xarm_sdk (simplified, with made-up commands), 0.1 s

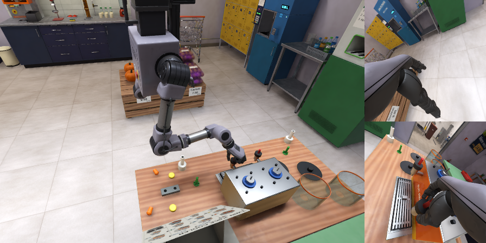R 361 -352 200, -1 -1 -100, 86 -51 0, 43, tips 14 18 125, 23 76 126, 5 76 125, -12 42 61, -27 38 56. L 339 340 292, 0 0 -100, -87 -50 0, 96, tips 15 12 123, 26 -105 124, 5 -106 125, -16 -106 122, -40 -102 103. Base. Camera -174 -871 1038, 28 72 -64, 94 -34 3
right.set_servo_cartesian([360.9, -351.6, 199.8, -179.9, 0.8, 59.3])
right.set_gripper_position(383)
right.move_thumb(14.4, 17.6, 124.5)
right.move_index(23.1, 75.7, 125.8)
right.move_middle(5.0, 76.0, 125.3)
right.move_ring(-11.6, 41.6, 60.5)
right.move_little(-27.2, 38.0, 55.5)
left.set_servo_cartesian([339.4, 340.4, 292.3, -179.9, 0.0, -60.1])
left.set_gripper_position(850)
left.move_thumb(15.0, 12.0, 123.1)
left.move_index(25.9, -105.4, 124.4)
left.move_middle(5.0, -106.2, 125.3)
left.move_ring(-16.1, -106.3, 121.7)
left.move_little(-39.7, -102.0, 103.2)
base.move(0.0, 0.0, 0.0)

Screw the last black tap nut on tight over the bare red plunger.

right.set_servo_cartesian([360.7, -350.5, 199.8, -180.0, 0.1, 87.8])
right.set_gripper_position(378)
right.move_thumb(14.7, 18.1, 124.5)
right.move_index(22.7, 75.9, 125.8)
right.move_middle(5.0, 75.3, 125.3)
right.move_ring(-11.6, 40.4, 65.0)
right.move_little(-27.4, 37.8, 58.8)
left.set_servo_cartesian([339.6, 340.0, 292.4, -179.8, 0.0, -60.1])
base.move(-0.1, 0.0, 0.0)
